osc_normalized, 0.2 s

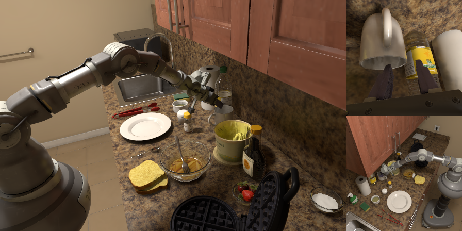R 780 293 132, 68 30 -67, -40 92 0, 44. Camera 308 -637 667, 23 84 -49, 94 -31 -10

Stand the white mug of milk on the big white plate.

[0.059, 0.026, -0.120, 0.000, 0.000, 0.000, 0.05]
